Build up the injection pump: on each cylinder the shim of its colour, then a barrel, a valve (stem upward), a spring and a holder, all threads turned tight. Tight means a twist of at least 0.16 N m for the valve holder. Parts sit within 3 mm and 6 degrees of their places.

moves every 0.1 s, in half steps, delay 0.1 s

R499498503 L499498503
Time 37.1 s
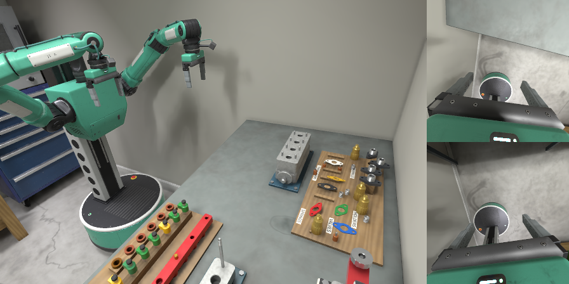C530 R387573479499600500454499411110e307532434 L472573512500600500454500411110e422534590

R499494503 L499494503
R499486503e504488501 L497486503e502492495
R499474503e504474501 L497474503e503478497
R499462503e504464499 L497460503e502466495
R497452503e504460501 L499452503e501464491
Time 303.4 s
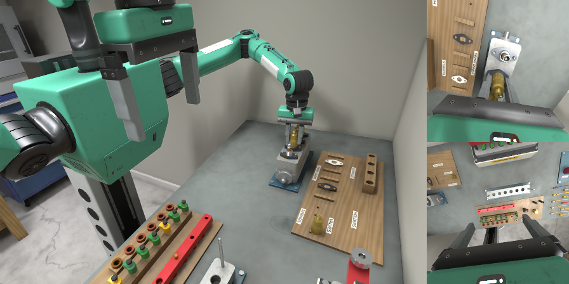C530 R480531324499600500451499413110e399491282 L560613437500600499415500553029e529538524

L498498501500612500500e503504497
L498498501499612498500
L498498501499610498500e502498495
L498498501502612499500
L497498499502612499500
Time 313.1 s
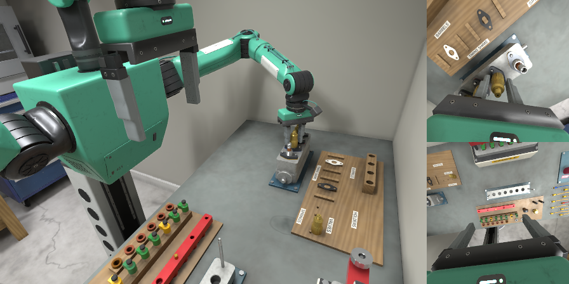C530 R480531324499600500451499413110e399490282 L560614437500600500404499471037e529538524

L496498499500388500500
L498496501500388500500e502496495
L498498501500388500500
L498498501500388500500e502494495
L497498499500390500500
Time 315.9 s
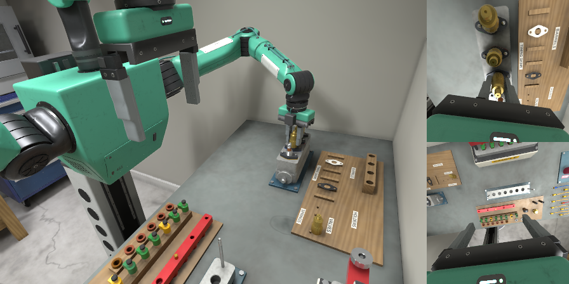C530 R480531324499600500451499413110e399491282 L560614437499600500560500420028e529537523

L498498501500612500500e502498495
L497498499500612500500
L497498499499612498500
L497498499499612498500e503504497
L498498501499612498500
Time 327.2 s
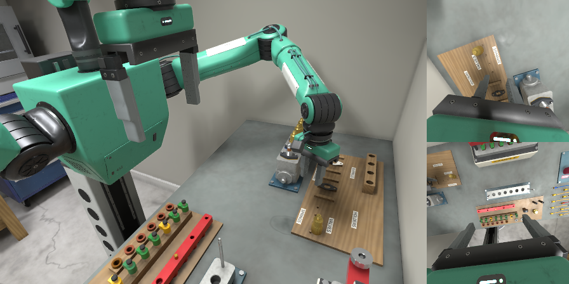C530 R480531324499600500451499413110e399491282 L557616383499600501446499584039e545532475

L495534415498458501500
L496530436500466500500
L496524455499476498500
L498518477
L498512494
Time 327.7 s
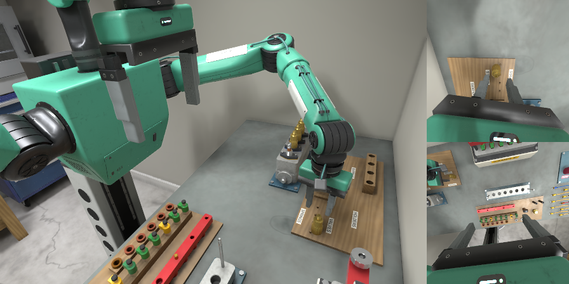C530 R480531324499600500451499413110e398490282 L556624365499600501423499564039e545537453

L499506503
L499502503
hold
hold
hold
L499498503500498500500
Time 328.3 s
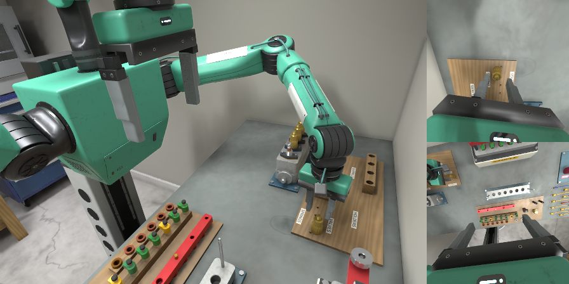C530 R480531324499600500451499413110e398490282 L556626364499600500423499564039e545538452

L501502502
L503512503
L503526503
L501542504
L499550503e501528485
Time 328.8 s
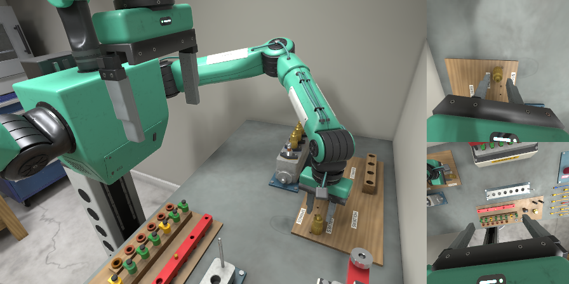C530 R480531324499600500451499413110e398491282 L557630365499600500422499563039e546540452

L499550503e500526483
L498538501
L498526501
L499514503
hold
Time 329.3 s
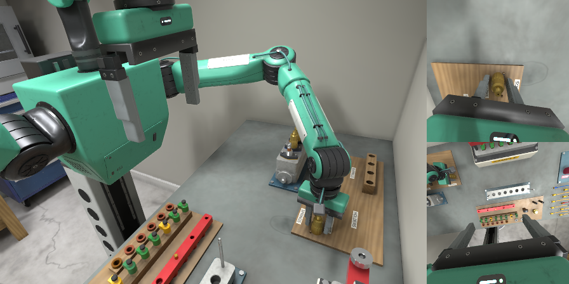C530 R480531324499600500451499413110e398490282 L557640365499600500422499563039e546546450

hold
L498498501500500500480
hold
hold
hold
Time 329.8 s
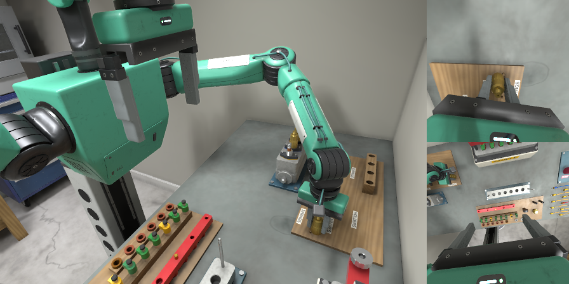C530 R480531324499600500451499413110e398490282 L557641365499600500423499563028e546547449

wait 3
L499498503
hold
L501498504
hold
L499498503
hold
hold
L498488501
L499476503
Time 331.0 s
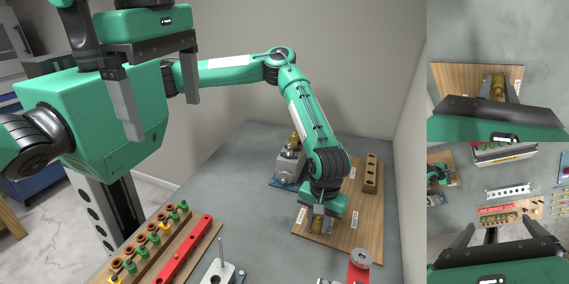C530 R480531324499600500451499413110e398490282 L557641365499600500422499563028e546547450

L498464507500490500500
L497458516500478500500
L498456529500456500500e501470525
L495458540500436500500e500466536
L496460546498424501500e500464540
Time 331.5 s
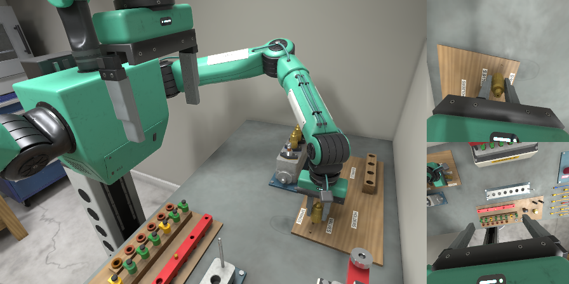C530 R480531324499600500451499413110e398490282 L557632369499600500410499543028e546541454

L494462549500420500500e498466541
L495464551500418500500e497468544
L493466551500416500500e495468544
L495464551500416500500e493468545
L494464549501418502500e492470541
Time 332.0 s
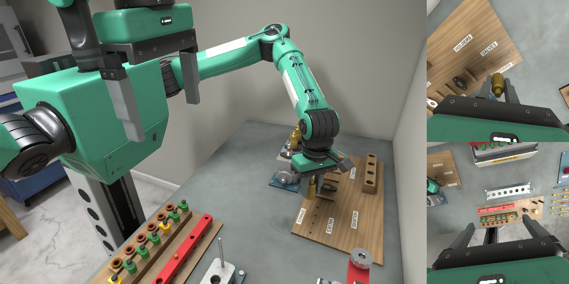C530 R480531324499600500451499413110e398490282 L556622382500600499405500470028e545531467

L494466549501418502500e490470542
L494466549500416500500e490478544
L495466551500416500500e494498553
L495466551500416500500
L495468551500418500500
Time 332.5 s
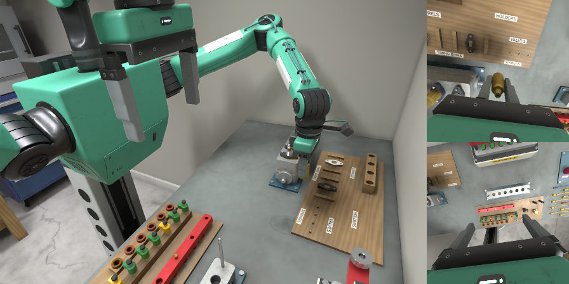C530 R480531324499600500451499413110e399490282 L555614395500600499452499412028e543525481

L494466549500418500500
L494466547501418502500e489502551
L494464549501416502500e487504552
L495466551500416500500e483494547
L494466549500416500500e480486545
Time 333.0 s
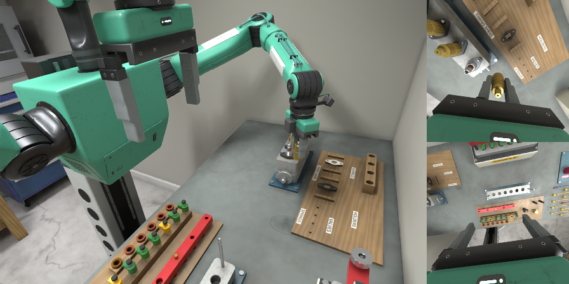C530 R480531324499600500451499413110e399491282 L554605408500600499527500404028e539523496

L492468548500416500500e484506549
L494470549500418500500e484516550
L496476548501422502500e482508545
L494482543501426502500
L493496534502442499500
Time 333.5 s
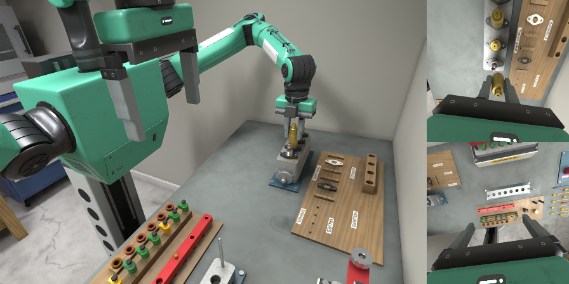C530 R480531324499600500451499413110e399491282 L553598421499600499585500448028e534523510

L496508523502458499500
L498514511500478500500
L497514503
L498508501
L498502501
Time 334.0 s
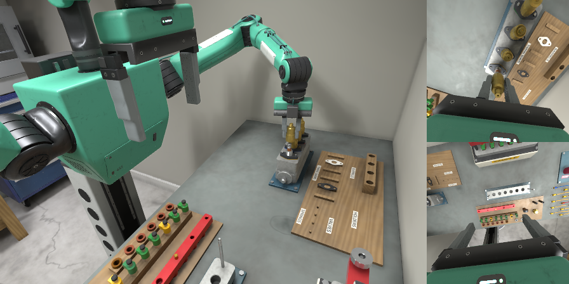C530 R480531324499600500451499413110e399491282 L553601425500600500596500472028e532525514

hold
hold
hold
L497498499
hold
hold
hold
L496496499
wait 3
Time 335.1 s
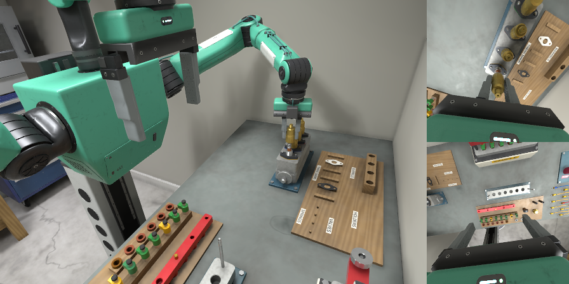C530 R480531324499600500451499413110e399491282 L553601425500600500596500471028e532525514

L498500501
L498504501
L496506499
L496508499
L498508501
L498510501
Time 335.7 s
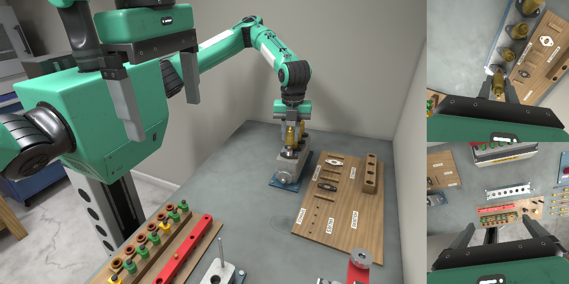C530 R480531324499600500451499413110e399491282 L552603425500600500596500471028e532526514

L498510501
L497510499
L497508499
L498508501
L498508501
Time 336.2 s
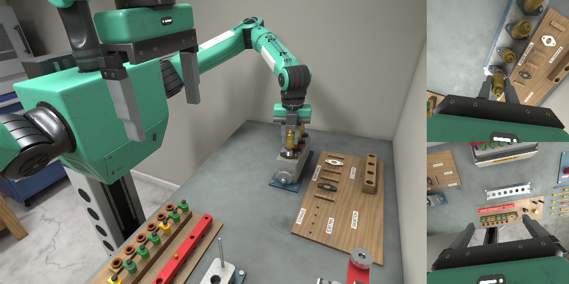C530 R480531324499600500451499413110e399491282 L553606425500600500596500471028e533527513

L498508501
L498508501e504512501
L498508501e506522500
L498510501
L496510501
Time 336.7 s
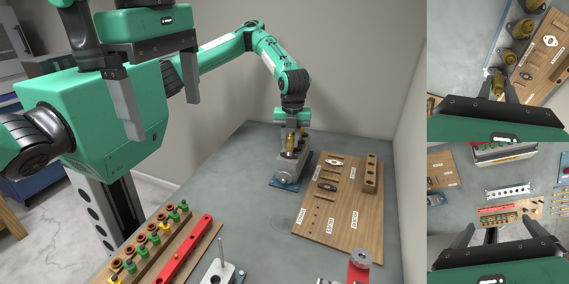C530 R480531324499600500451499413110e399490282 L553609425500600500596500471028e534530514

L497508499499500498500
L497508499
L498508501
L498508501
hold
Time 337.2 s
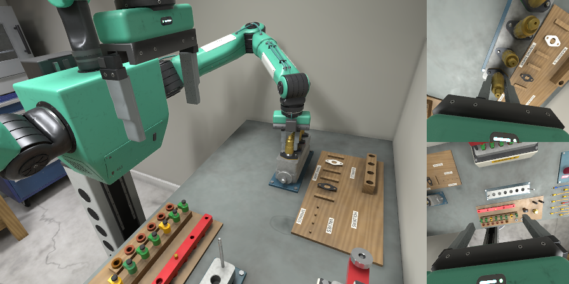C530 R480531324499600500451499413110e399491282 L553612425500600499596500471028e534532514

L496500499
hold
hold
L496498499500544500500
L496498499500588500500e502504499
L496498499500606500500
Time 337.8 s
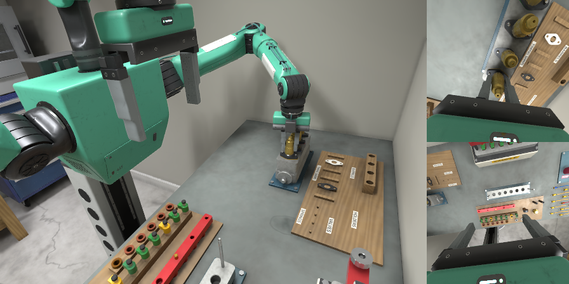C530 R480531324499600500451499413110e399491282 L553613425500600500592500461028e534532514

L496498499500608500500
L496498501500610500500e502502495
L496498501499610498500
L496498499499610498500
L496498499500610500500e503506497
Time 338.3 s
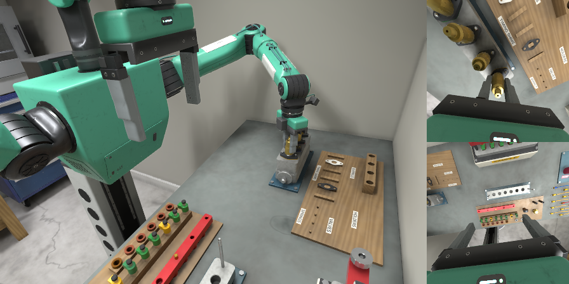C530 R480531324499600500451499413110e399490282 L553613425500600499518499402028e534533514

L496498501500610500500
L496498501500610500500
L498498501501608497500e502504499
L497498499501608497500
L497498499502608499500e503500497
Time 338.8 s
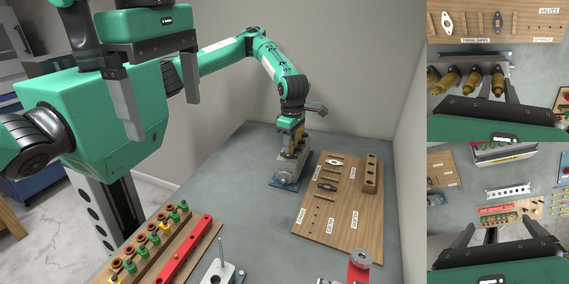C530 R480531324499600500451499413110e399490282 L553613425500600499426500432028e534535515

L498500501500608500500
L498500501500608500500e501502497
L498498501499610498500
L498498501499608498500
L498500501499608498500e502502495
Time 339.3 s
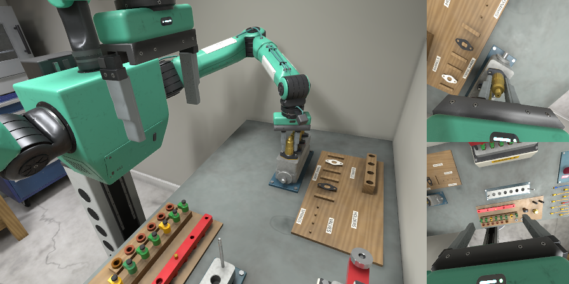C530 R480531324499600500451499413110e399491282 L553613425500600500403500525028e534536515

L498500501501608497500
L497500499501608497500
L498500501499610498500e502506495
L498498501499610498500
L498498501499608498500
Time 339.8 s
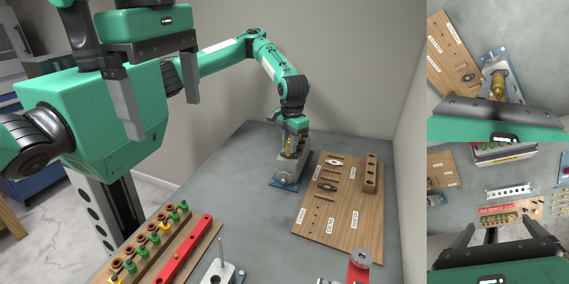C530 R480531324499600500451499413110e399490282 L553613425500600500469500595028e535537515

L497498499500608500500e502504499
L497498499500608500500
L497498499499610498500e501500497
L497498499499610498500
L497500499500600500510
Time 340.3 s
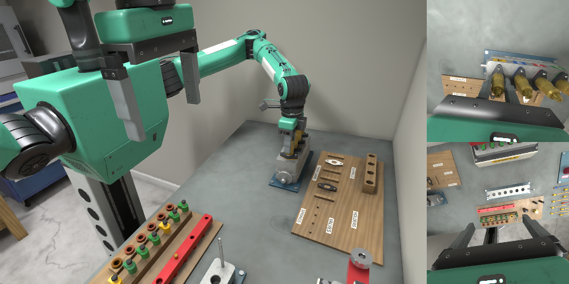C530 R480531324499600500451499413110e399491282 L553613425500600500563500578028e535538515

L497500499500564500509
hold
hold
L498496501500492500500
L498496501500454500500e502492493
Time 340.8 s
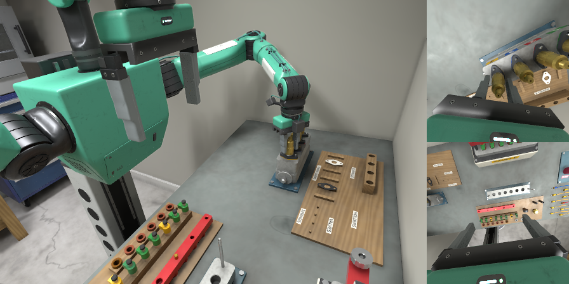C530 R480531324499600500451499413110e399491282 L553613425500600500592500539037e535539515

L498498501498414501500
L498498501498392501500e501494496
L498500501500388500500
L498498501500388500500
L498498501500388500500e501496497
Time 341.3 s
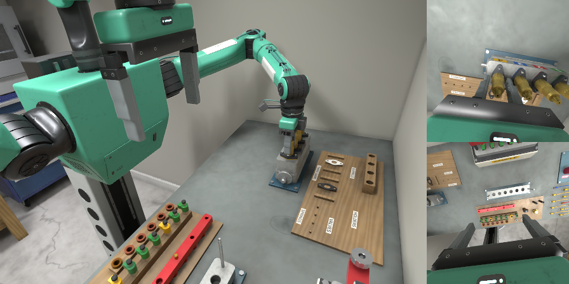C530 R480531324499600500451499413110e399491282 L553613425500600499542501591037e535538515

L498498501500388500500
L497498499500388500500e502494495
L497498499500388500500
L498498501500390500500e501494497
L498498501500390500500
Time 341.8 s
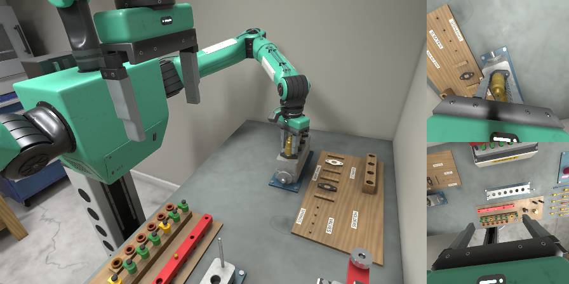C530 R480531324499600500451499413110e399490282 L553613425500600499444501583037e535537515

L498498501500388500500e501494497
L496498501498388501500
L498498501498388501500e501494496
L497498499500388500500
L497498499500388500500
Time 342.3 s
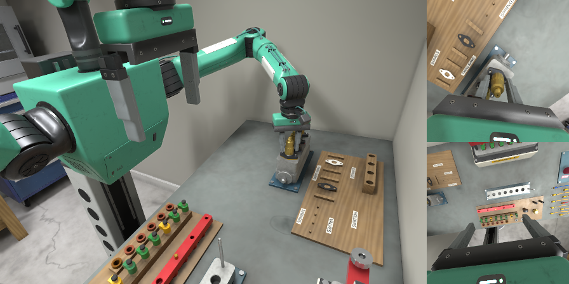C530 R480531324499600500451499413110e399491282 L553613425500600499400500495037e534536515

L498498501498388501500e501494496
L498498501498388501500
L498498501500388500500
L496498501501388502500e502494495
L497498499498388501500
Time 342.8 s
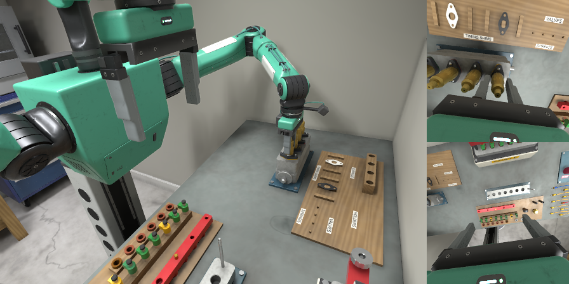C530 R480531324499600500451499413110e399491282 L553613425501600500453500412037e535535514

L497498499498388501500e501492496
L498498501500388500500
L498496501500388500500
L498498501500390500500e501494497
L498498501498390501500
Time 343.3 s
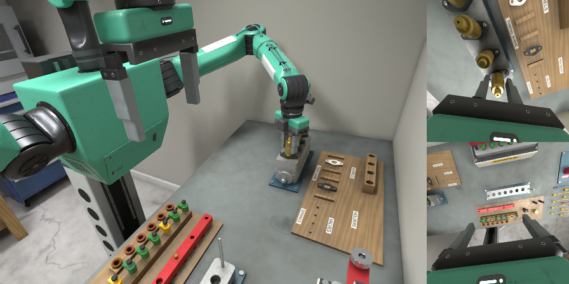C530 R480531324499600500451499413110e399491282 L553613425500600500551500414037e534534514

L497498499498388501500e501492496
L496500499500396500500
L498498501500434500500
hold
L498498501500496500500
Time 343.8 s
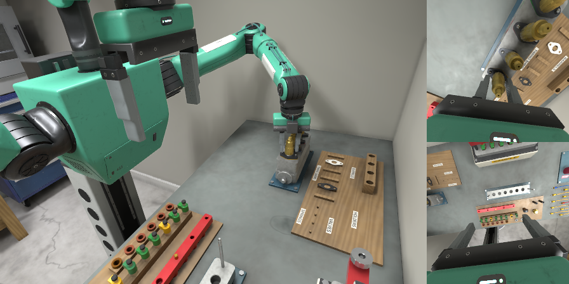C530 R480531324499600500451499413110e399491282 L553613425500600500599500486037e534532513

L497498499500500500482
hold
L498498501
hold
hold
hold
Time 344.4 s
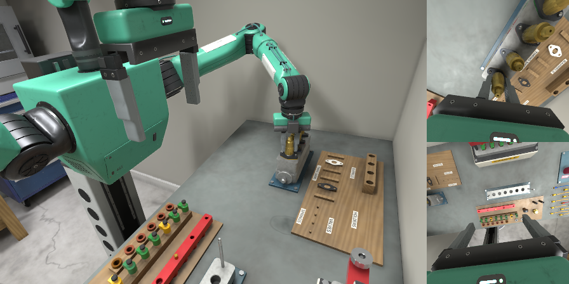C530 R480531324499600500451499413110e399491282 L553613425500600499599500488028e534532513

L498498501501546497500
L498498501501592497500e502500495
L498498501500610500500
L498498501500610500500
L498498501499612498500e502506499
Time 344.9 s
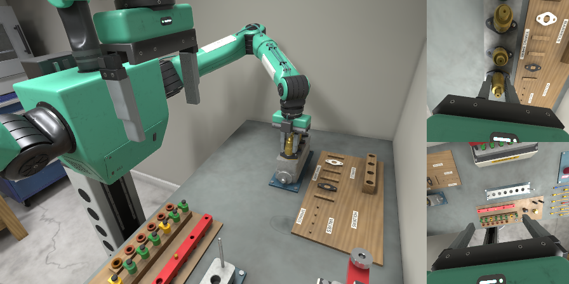C530 R480531324499600500451499413110e399491282 L553613425500600499573500432028e534533514

L498498501501612497500
L498498501501612497500e502502499
L498498501500612500500
L498498501500612500500e501502497
L498498501499612498500
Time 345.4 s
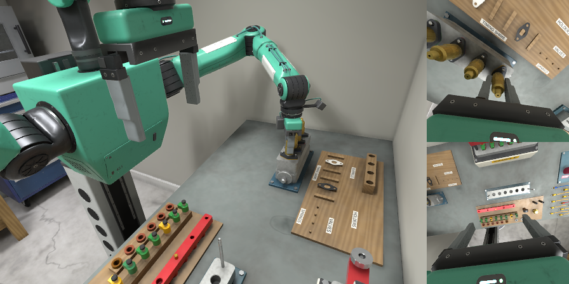C530 R480531324499600500451499413110e399490282 L553613425500600499479499402028e534535514

L497498499501612497500
L497498499502610499500e504502494
L497498499500610500500
L497498499500612500500
L497498499499612498500e501502497
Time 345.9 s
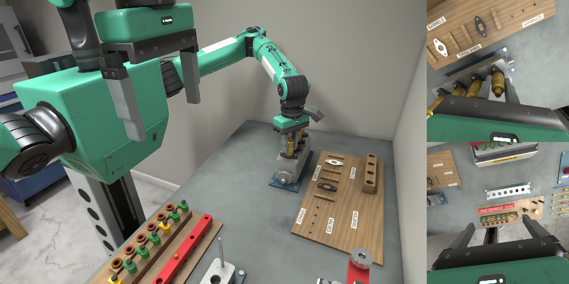C530 R480531324499600500451499413110e399490282 L553614425500600500406500467028e535536514

L497498499500612500500
L497498499500612500500
L497498499499612498500e502506499
L497498499499612498500
L497498499499612498500e501500497
